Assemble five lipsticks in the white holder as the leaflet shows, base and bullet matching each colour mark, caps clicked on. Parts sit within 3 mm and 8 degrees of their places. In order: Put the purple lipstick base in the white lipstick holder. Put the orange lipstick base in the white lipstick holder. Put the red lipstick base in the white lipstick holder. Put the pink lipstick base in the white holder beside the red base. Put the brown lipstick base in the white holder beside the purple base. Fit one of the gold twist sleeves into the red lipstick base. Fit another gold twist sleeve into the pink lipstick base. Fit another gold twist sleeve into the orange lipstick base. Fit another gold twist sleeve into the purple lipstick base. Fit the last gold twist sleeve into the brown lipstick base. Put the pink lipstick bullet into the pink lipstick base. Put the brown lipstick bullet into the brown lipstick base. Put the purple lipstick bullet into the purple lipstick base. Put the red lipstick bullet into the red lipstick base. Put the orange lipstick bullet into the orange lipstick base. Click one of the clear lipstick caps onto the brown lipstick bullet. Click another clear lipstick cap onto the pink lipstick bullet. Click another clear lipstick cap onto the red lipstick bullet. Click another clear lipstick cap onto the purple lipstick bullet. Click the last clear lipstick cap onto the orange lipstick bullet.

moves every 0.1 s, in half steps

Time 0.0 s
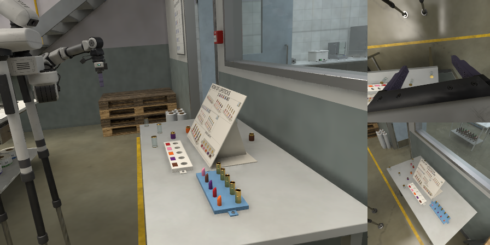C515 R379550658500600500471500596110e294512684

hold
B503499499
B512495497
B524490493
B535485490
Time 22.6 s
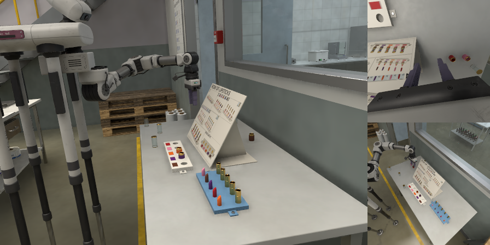C515 R507578619500600499470501595044e430524666

R526506603503508500500
R526520600503508500500
R524544592500510500500
R520566579500510500500
R513582556501508499500
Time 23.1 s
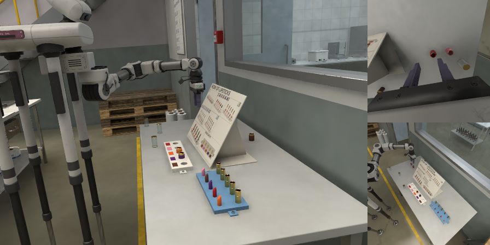C515 R513588642499600499478500598044e426531670

R510586534501508499500
R505576517501508499500
R503558506501508499500
R500538500500506500500
R500526500
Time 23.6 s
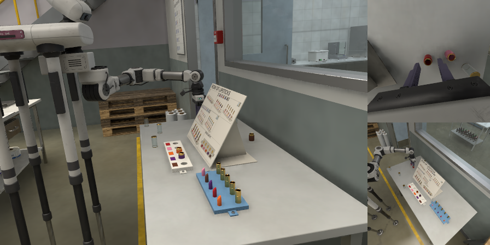C515 R514603645500600500484500599044e426540671

hold
R500504500
hold
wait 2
R504504499
R507506496
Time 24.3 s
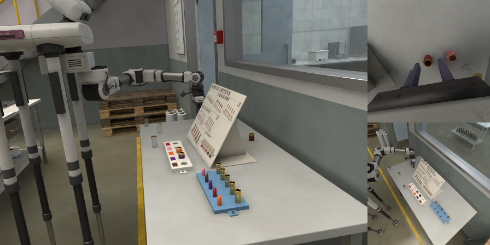C515 R514605645500600500484500599044e427541671

R507508496
R507510496
R504516499
R503524500
R500528500
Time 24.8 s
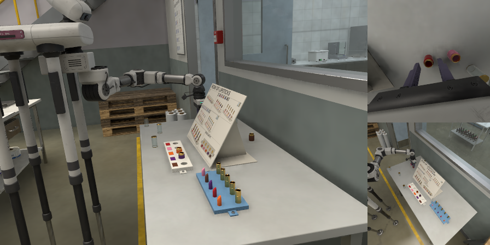C515 R516610645499600500484500599044e428543670

R500526500
R500518500
R500510500
hold
R500502500
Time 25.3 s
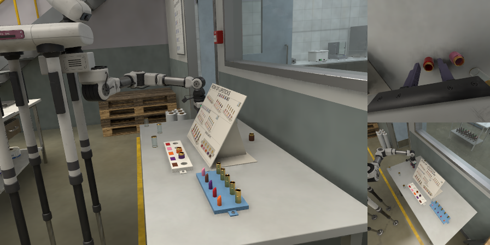C515 R516613645500600500484500599044e429545670

R500502500500500500460
R500500500500500500460
R500500500500500500460
hold
hold
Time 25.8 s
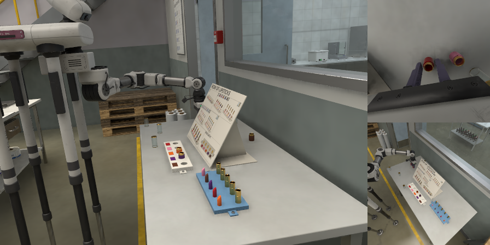C515 R516613645500600500484500599034e429545670

R500500500500500500466
hold
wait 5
R499478499
R496454493
R490430477
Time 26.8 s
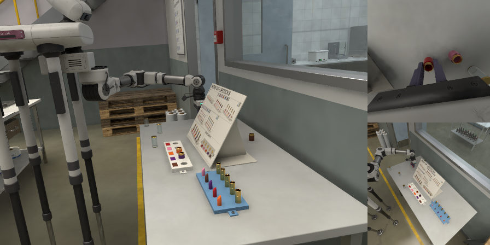C515 R515609644500600500484500599024e428542670

R482420459
R472426436
R463442418500500500500
R458462406
R457476402
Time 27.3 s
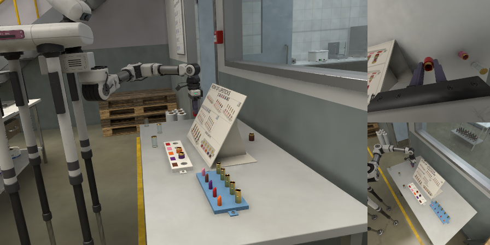C515 R508592627500600500484500599024e427533670

R457488399
R455494397
R455498397
R454500399
R454502399
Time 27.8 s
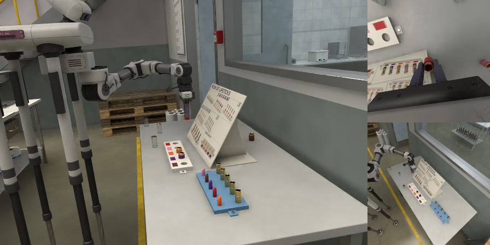C515 R496590601500600500484500599024e432529666

R454506399
R455512397
R457522402
R460538412
R467552425
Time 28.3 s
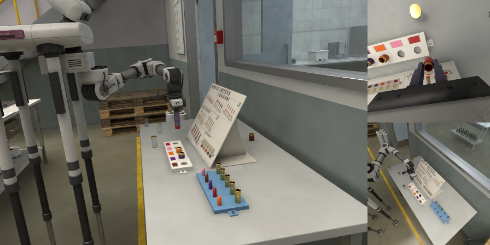C515 R484595575500600500484500599024e446529658

R478554449
R490548474
R496538493
R499526499
R500514500
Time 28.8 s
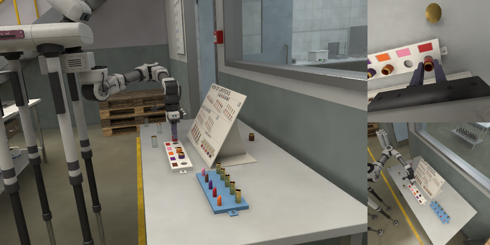C515 R481607568500600500484500599024e452534654

hold
hold
R500498500
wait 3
R501502499
R503506500
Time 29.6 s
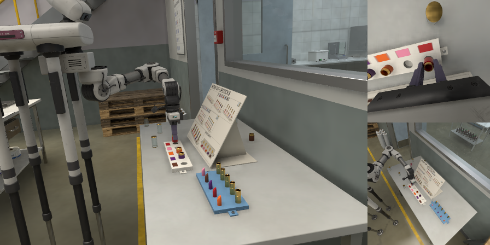C515 R481607568500600500484500599024e452534654

R503514500
R500520500500498500500
R499516499500484500500
R500510500500468500500
R500506500500462500500
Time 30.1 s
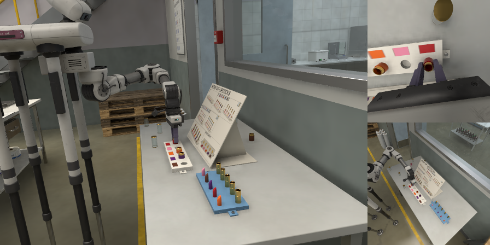C515 R481611568500600500469500595024e453536653

R500504500500460500500
R500506500500460500500
R500506500500464500500
R500504500500478500500
R500502500
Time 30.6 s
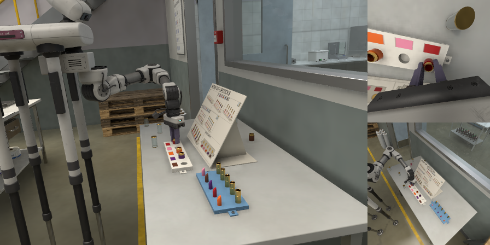C515 R481612568500600500445500583024e453536653

R500500500500498500500
R500500500
hold
R500500500500500500520
hold
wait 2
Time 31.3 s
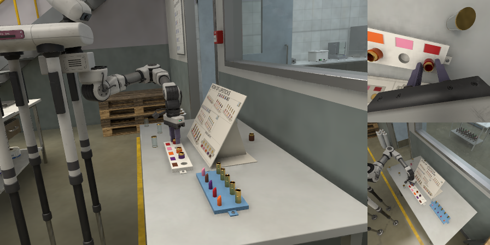C515 R481612568500600500444500583033e453536653

hold
hold
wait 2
R500482500
R500464503
R504450513500504500500
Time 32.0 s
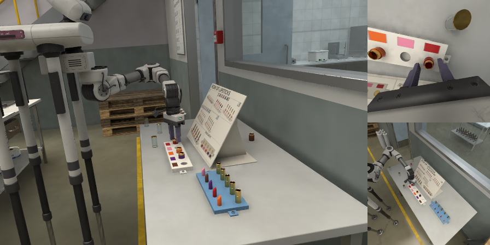C515 R481610568500600500444500583044e452534653

R508446530500508500500
R518452559500512500500
R527464586500512500500
R532478601500512500500
R533488605500512500500
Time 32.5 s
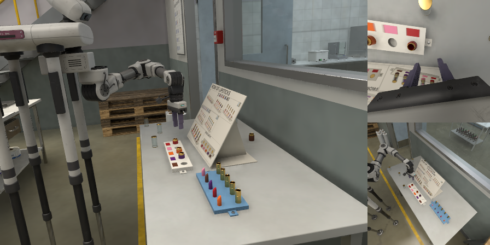C515 R487598585500600500452500588044e439530663

R533496605500512500500
R533500605501512501500
R532502606503512500500
R532502606501512499500
R532502606500512500500
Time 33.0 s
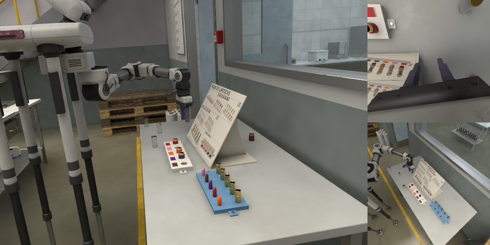C515 R494597609500600500461500592044e425532670

R533504605500512500500
R533504605501512499500
R533504605501512499500
R533504605500512500500
R533506605500512500500
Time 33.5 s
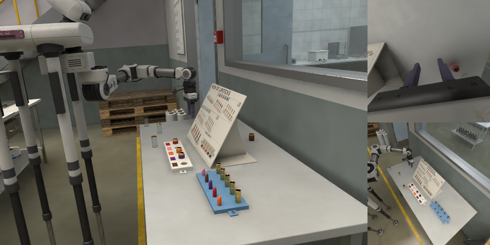C515 R503598637500600499471501596044e419535673

R532508601501512499500
R528512593501512499500
R522518572501512499500
R516522548501512499500
R509522522
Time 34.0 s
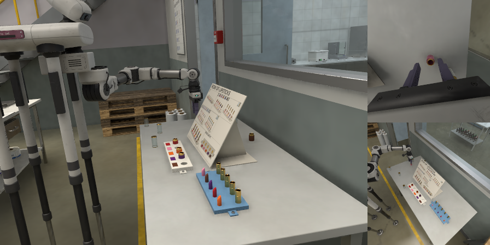C515 R511602661500600499483501599044e420538673

R504520507
R500512500
hold
hold
R500500500
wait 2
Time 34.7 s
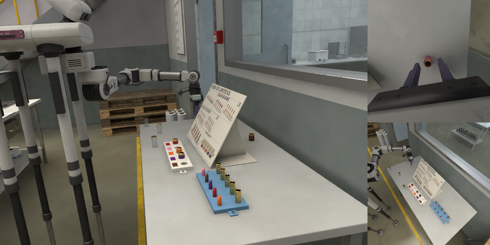C515 R511605662500600500484500599044e420540673

R504502499
R509506498
R511508498
R510510499
R506516500
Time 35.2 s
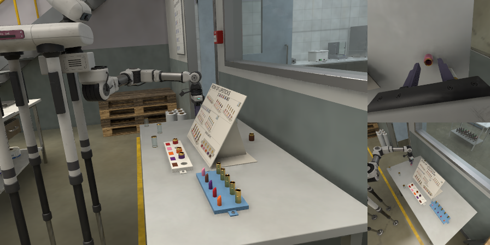C515 R513607661500600500484500599044e422541672

R503522500
R501526499
R500526500
R500520500
R500510500
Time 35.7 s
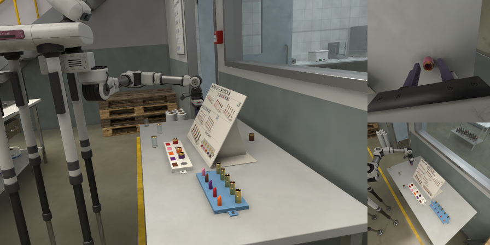C515 R513613661500600500484500599044e423544672

R500504500
hold
R500500500500500500460
R500500500500500500460
R500500500500500500460
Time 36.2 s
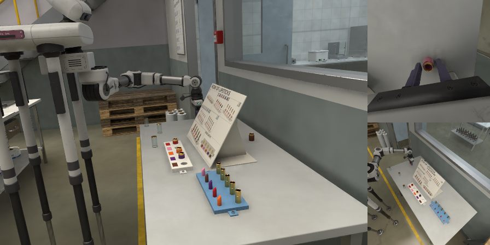C515 R513613661500600500484500599037e423544672

R500500500500500500463
hold
hold
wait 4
R500478497
R498452491
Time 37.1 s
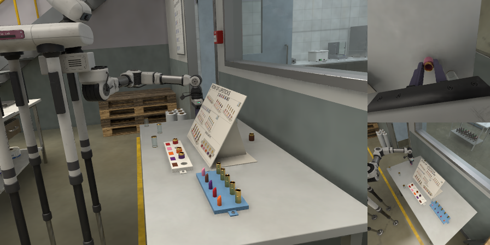C515 R513610661501600500484500599025e423543672

R493426474
R487418453
R481426425
R476444408
R472464398
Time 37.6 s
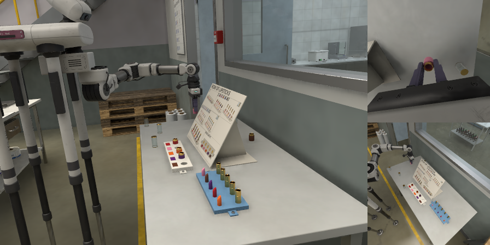C515 R509593647501600500484500599025e421533672

R470478392
R471490388
R471496388
R471498388
R471498388
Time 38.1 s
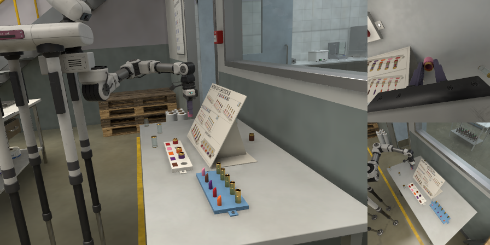C515 R501590615500600500484500599025e426529669

R470500387
R471500388
R471498388
R470498390
R470502390
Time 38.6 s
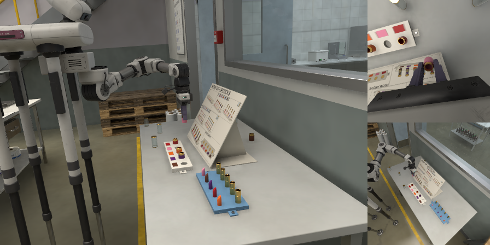C515 R494590589500600500484500599025e439526662

R471506388
R471512388
R471520391
R474536400
R477550413
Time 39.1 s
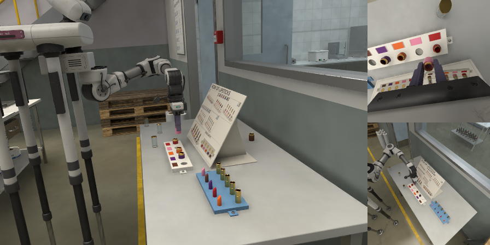C515 R485596558500600500484500599025e457525647

R486554443
R493550471
R498540491
R500528497500500500500
R500514500
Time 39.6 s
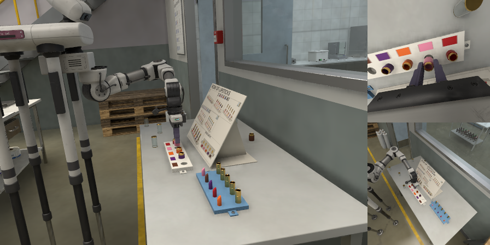C515 R484607552500600500484500599025e464531640

hold
hold
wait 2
R500502500
R499508501
R499516501
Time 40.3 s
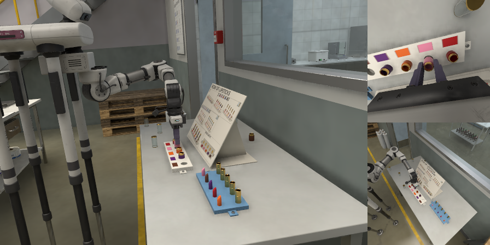C515 R484607553500600500484500599025e464531640

R500522500500498500500
R501518499500484500500
R500510500500470500500
R500504500500462500500e500508503
R500504500500460500500
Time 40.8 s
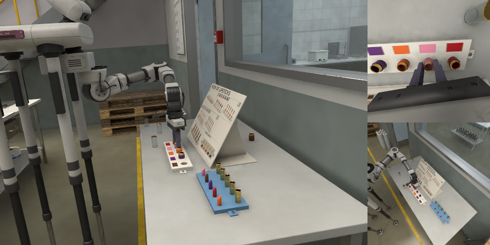C515 R484611553500600500463500593025e464533640

R500506500500460500500
R500506500500462500500
R500504500500476500500
hold
hold
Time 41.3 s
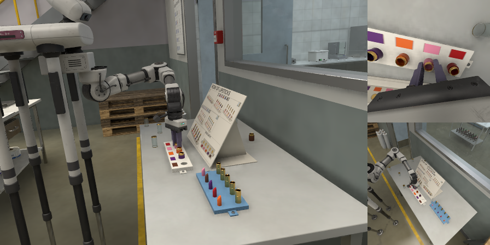C515 R484612553500600500444500583025e464534640

R500502500500500500519
hold
hold
hold
R500502500
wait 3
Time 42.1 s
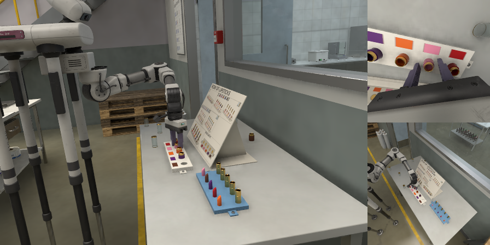C515 R484612553500600500444500583044e464534640

R500482500
R497462500500502500500
R489444499500510500500
R476434500500520500500
R459428499500528500500
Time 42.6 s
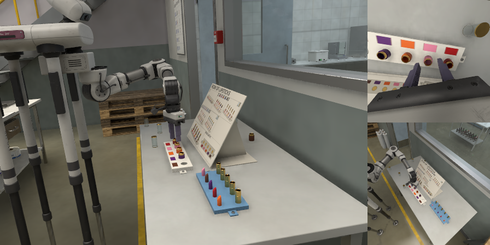C515 R481602553500600500450500587044e462528641

R446428497500530500500
R451442496500532500500
R462458497501532501500
R475474499501532501500
R483482499500528500500
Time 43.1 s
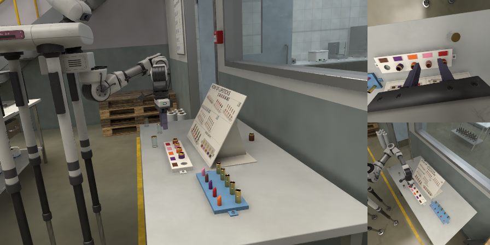C515 R470588552500600500476500597044e460522642

R492490500500518500500
hold
hold
hold
B503499500
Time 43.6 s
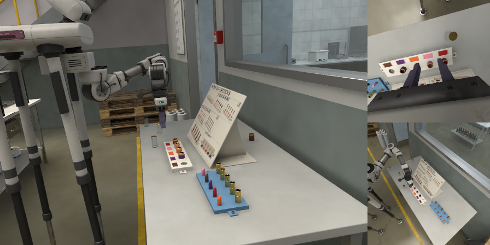C515 R469587552500600500484500599044e459522643

B515496500
B530492500
B545488500
B553486500
B554485500
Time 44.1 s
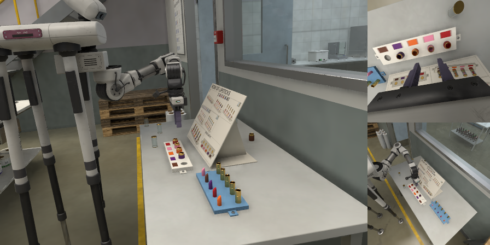C515 R490587550500600500484500599044e477522641

B549486500
B538489500
B523494500
hold
hold
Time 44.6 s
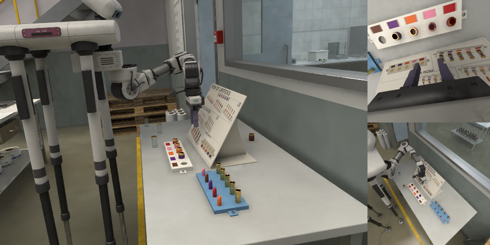C515 R505587549500600500484500599044e494522639

hold
hold
hold
hold
hold
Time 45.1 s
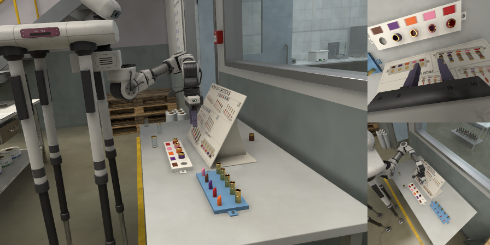C515 R503587549500600500484500599044e494522639

R496486517
R494476538
R488478570
R481488595
R479500611
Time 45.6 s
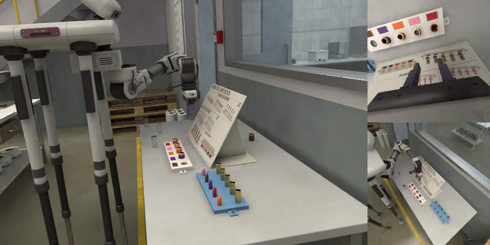C515 R501583562500600500484500599044e482523651

R477508615
R477512615
R477512615
R479514614
R479514614
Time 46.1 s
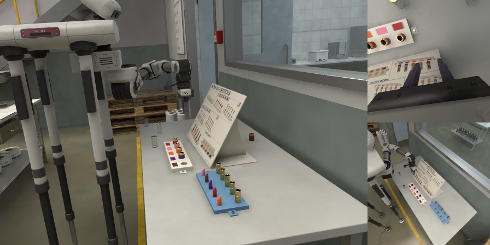C515 R495586595501600500484501599044e449532670

R479514614
R480516615501500501500
R490518614
R503520611
R529522598
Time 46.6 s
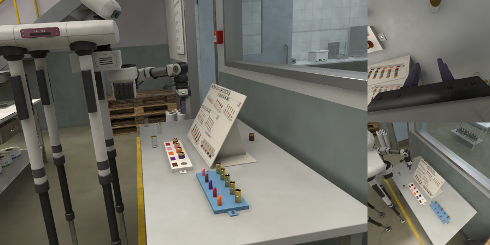C515 R493590624500600499484501599044e419542674

R558526579
R588526547
R607524517
R615522490
R616520476
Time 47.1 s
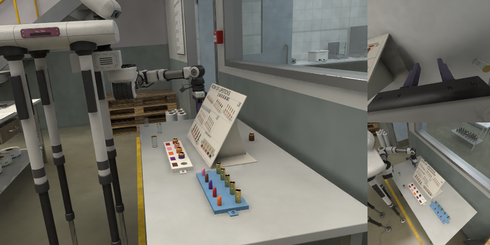C515 R517597631499600500484500599044e434544674

R615520466
R616520465
R615518463
R614516462
R613514454
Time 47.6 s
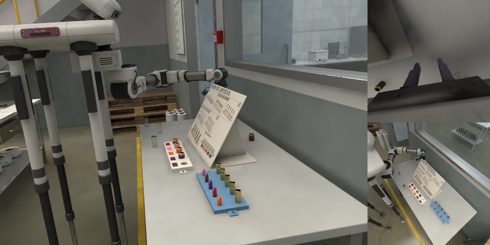C515 R546601622499600500484500599044e463545667

R610510446
R602500434
R592492422
R574480409
R556470398
